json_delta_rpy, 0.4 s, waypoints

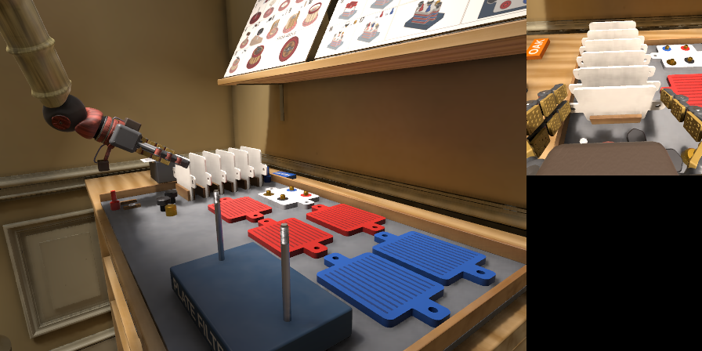R 469 544 107, 85 13 -51, 15 -99 1, 132. Camera 350 -313 252, 38 90 -23, 92 -39 -4

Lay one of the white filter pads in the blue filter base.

{"arm": {"position": {"x": 6.5, "y": 1.1, "z": -3.7}, "rotation": {"roll": 0.5, "pitch": -0.2, "yaw": 0.5}}}
